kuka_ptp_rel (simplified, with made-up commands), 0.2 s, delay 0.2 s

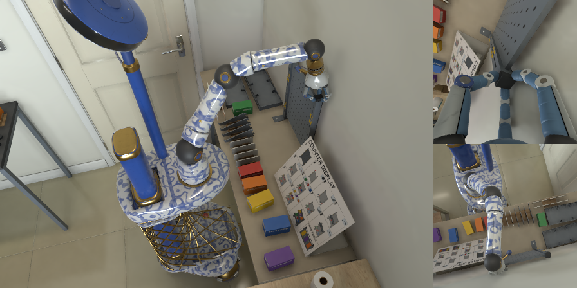R joints -33 40 -66 58 40 88 -14, 627 4 1233, 23 -3 -97, 97 -9 23, 27, tips 0 -20 146, 19 12 146, -19 12 146. Torso joints 578. Base. Camera 8 -838 2217, 12 60 -79, 95 -29 -8

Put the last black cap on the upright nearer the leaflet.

PTP_REL {A1 -0.08, A2 -0.09, A3 -0.04, A4 0.11, A5 -0.05, A6 -0.03, A7 -0.03}
GRIP(31.4)
SET_thumb({thumb_x 0.0, thumb_y -1.8, thumb_z 0.4})
SET_index({index_x 0.8, index_y 1.6, index_z 0.4})
SET_middle({middle_x -2.3, middle_y 0.7, middle_z 0.6})
